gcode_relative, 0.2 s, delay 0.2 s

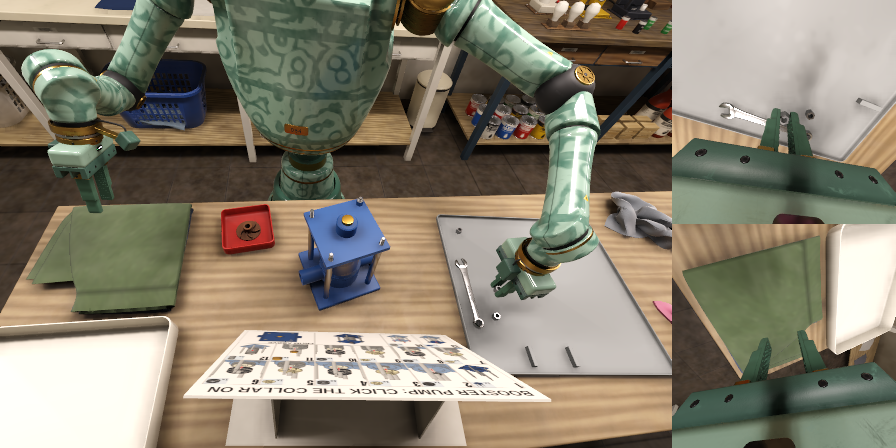R 445 -315 172, 34 -2 -94, 91 25 33, 38. L 429 511 58, 0 1 -100, 96 28 0, 12. Base. Camera 770 148 660, -59 -2 -81, -14 99 8

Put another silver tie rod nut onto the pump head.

T2 G91 G1 X2.9 Y-16.0 Z43.8 A-0.3 B0.2 C5.2 S0.2
